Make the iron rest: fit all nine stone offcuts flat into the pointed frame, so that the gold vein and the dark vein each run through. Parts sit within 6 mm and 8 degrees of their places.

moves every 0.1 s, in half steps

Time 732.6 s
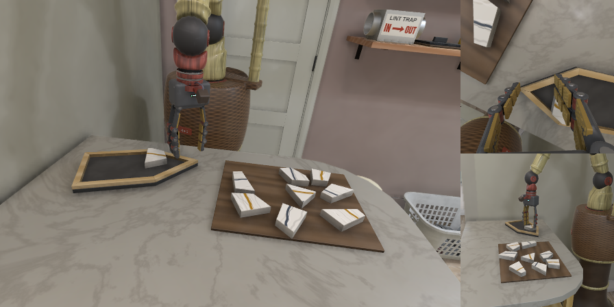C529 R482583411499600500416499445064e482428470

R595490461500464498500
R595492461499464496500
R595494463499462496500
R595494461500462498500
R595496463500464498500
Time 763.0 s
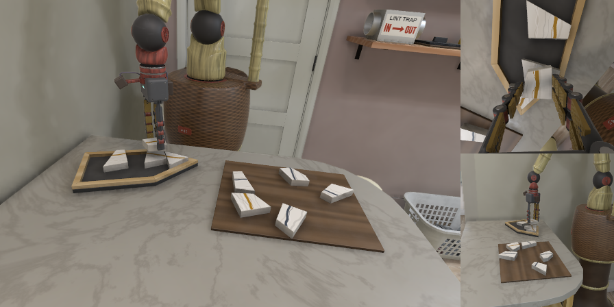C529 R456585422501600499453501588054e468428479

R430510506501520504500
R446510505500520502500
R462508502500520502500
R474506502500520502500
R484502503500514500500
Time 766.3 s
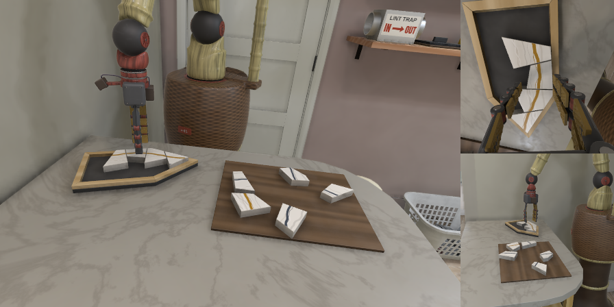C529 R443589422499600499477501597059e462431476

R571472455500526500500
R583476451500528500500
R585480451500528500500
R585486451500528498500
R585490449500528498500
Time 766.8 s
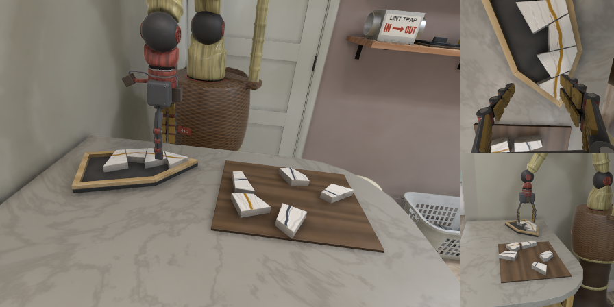C529 R465583408498600500504501600085e474431473

R585494449500528498500
R587496449498528498500
R587500451498528498500
R587500451498528498500
R585502449500528498500
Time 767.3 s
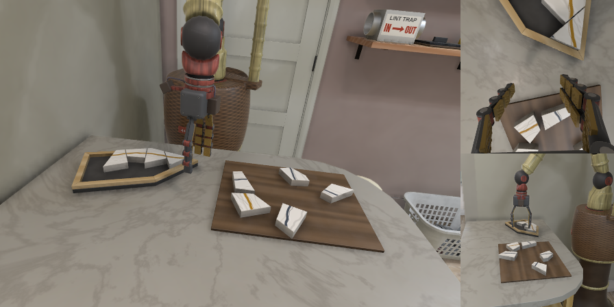C529 R489583394498600499530501595085e486436465

R585506449500528498500
R585510449498528498500
R583512451498528500500
R576516457500528500500
R568518460498528498500
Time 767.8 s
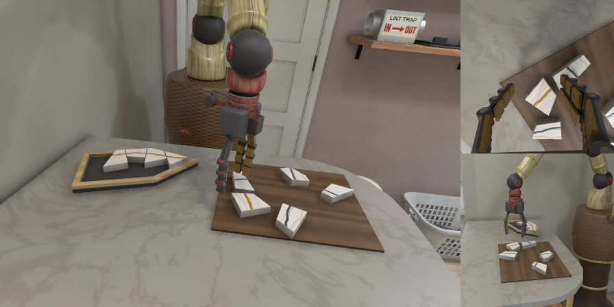C529 R512586380498600501555501584085e498446455

R555516468498528498500
R541516477498528498500
R528512485498528498500
R517510491498526498500
R510504496498518498500
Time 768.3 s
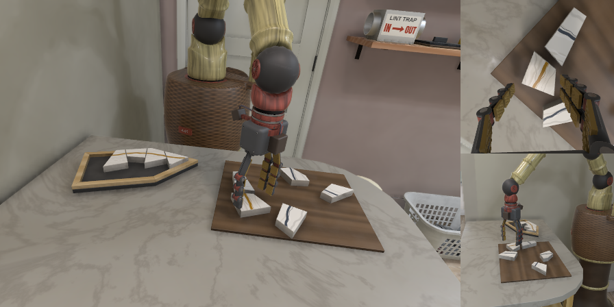C529 R523591373498600500575501567085e503453450

R504502499500508500500
R500498502500502500500
R498496502
hold
hold
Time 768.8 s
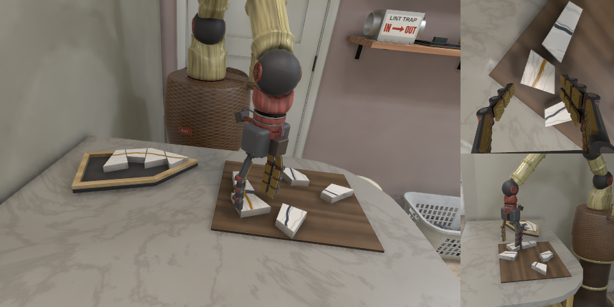C529 R523592373499600500577501564085e504453450

R498504502498500498500
R498512502497500496500
R498518502
R500518502
R501516504
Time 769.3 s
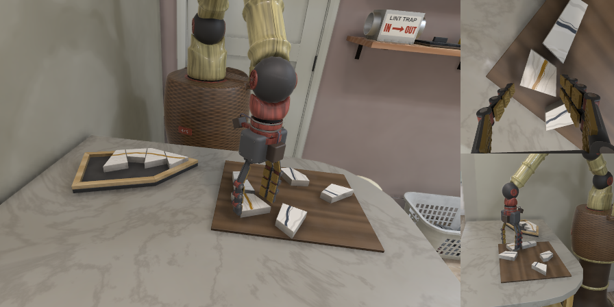C529 R523596372500600499577500564085e504455449

R499512504
hold
hold
R500496502500500500482
hold
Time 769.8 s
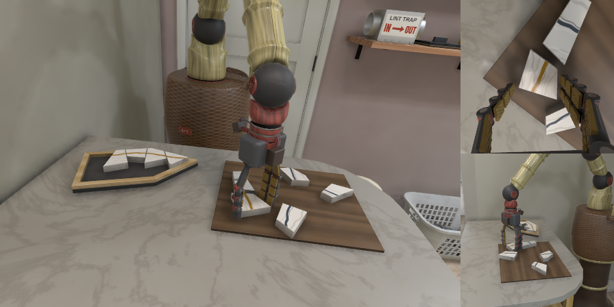C529 R523598372500600499577500564085e504457448

hold
R499496504
hold
hold
R498496502500500498493
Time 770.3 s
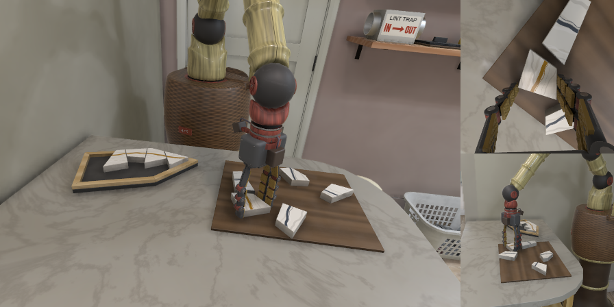C529 R523598372500600499577500564071e504457448

hold
hold
hold
R498488502
R498478502
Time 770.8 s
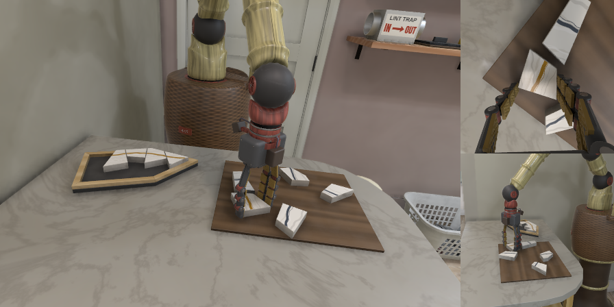C529 R523598372501600499577500564070e504456448

R498462502
R497454505500502502500
R481454509500510502500
R462464517500518502500
R431470526500528500500
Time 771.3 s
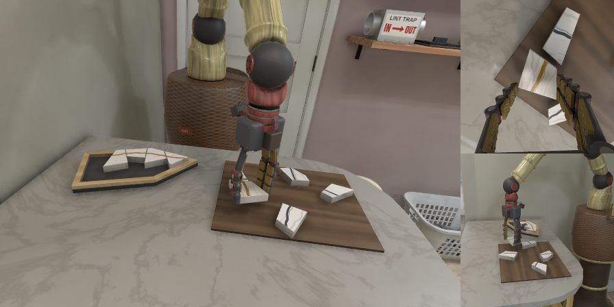C529 R519589374500600499581501558070e501450452

R406470532500534500500
R395474538500536500500
R395478540500536502500
R397482540502536502500
R397486540502536502500
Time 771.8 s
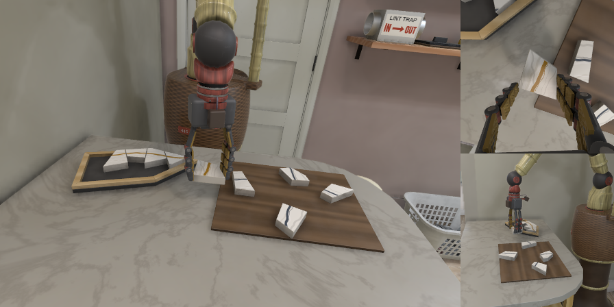C529 R492583383500600499596500529070e487441460

R395490538500536502500
R395492538500536502500
R395492540500536502500
R395492540500536502500
R393496541502534502500
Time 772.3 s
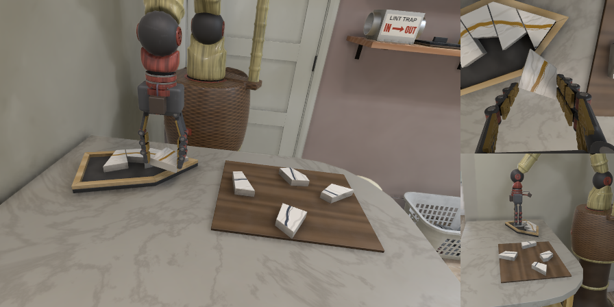C529 R464582394500600499600500495070e473436466

R393498539502534502500
R395500538500536502500
R395502538500536502500
R395504540500536502500
R397506540500536502500
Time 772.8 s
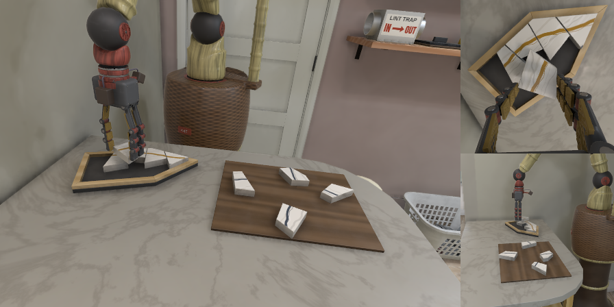C529 R435583404499600500593500462070e459436470

R404508535500536502500
R414510531500536502500
R431510526500536502500
R448510519500536500500
R464508512500534500500
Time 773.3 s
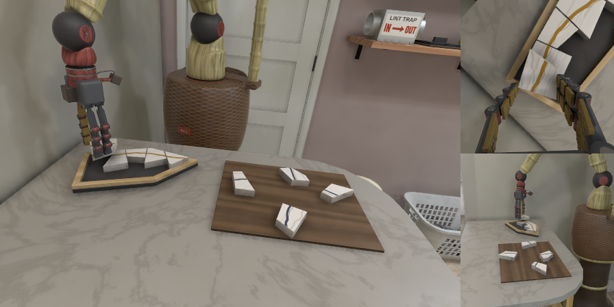C529 R415587411499600500575500433070e448438472

R475506510500532502500
R487502506500524502500
R495500505500512500500
R498496502500504500500
R498496502
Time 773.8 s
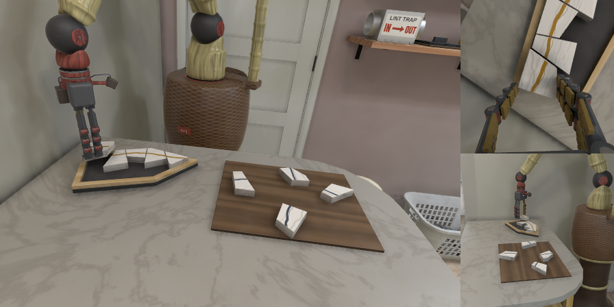C529 R411589412499600500561501421070e445440472

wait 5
R502496502
hold
hold
hold
R499500504500500498500
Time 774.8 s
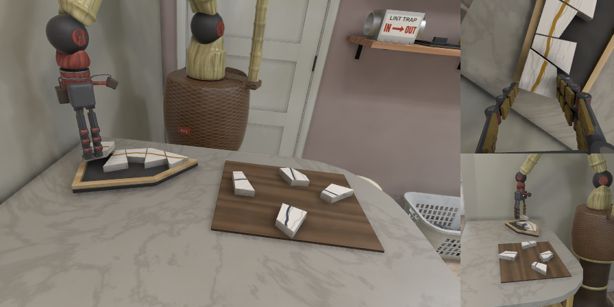C529 R411589412499600500561501421070e445440471

R497506505498502498500
R499514504498502498500
R503518504
R504520501
R502516502
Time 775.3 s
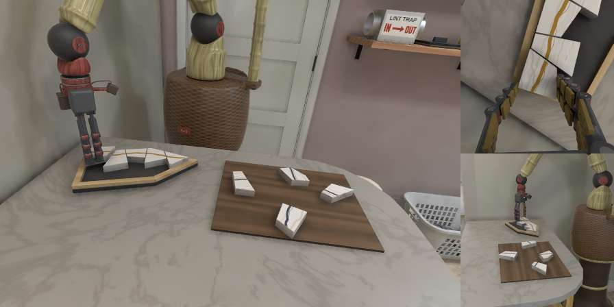C529 R411594413500600499561500421070e444442470

R501510504
R499506504
R499502504
R499500504500500500510
R500498502500500500505
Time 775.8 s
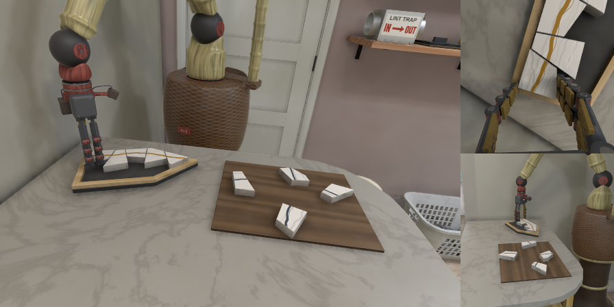C529 R411596413500600499561500421070e443444469

hold
hold
hold
hold
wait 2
R500490502
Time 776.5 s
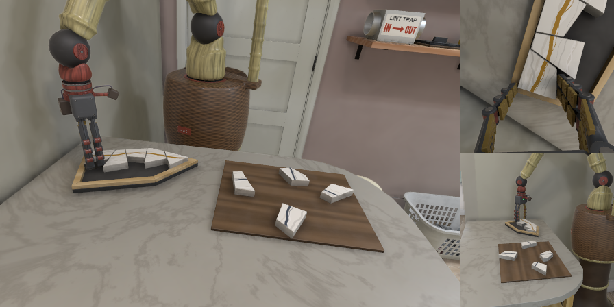C529 R411596413500600499561500420075e443444469

R500482502
R500468502
R503462504500498500477
R514464502500490500500
R534470498500484500500
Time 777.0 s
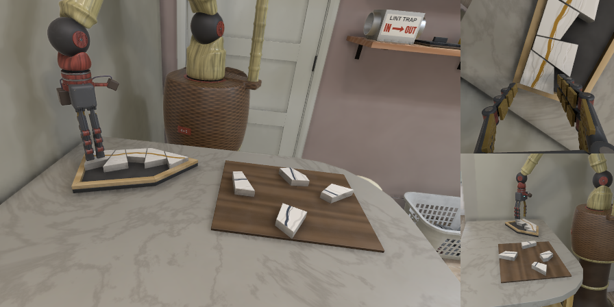C529 R412589413500600499563500423075e446439472

R566472493500478500500
R594470492500472500500
R608474490500470500500
R612480491500470498500
R612486489500470498500
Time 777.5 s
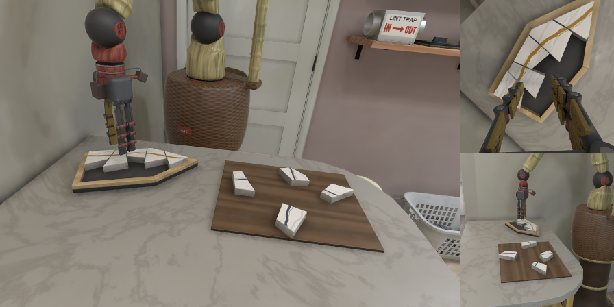C529 R436583410499600499580500440052e459433474

R610490489500468498500
R608492490500468498500
R608494492500470498500
R610496489500470498500
R612498489500470498500
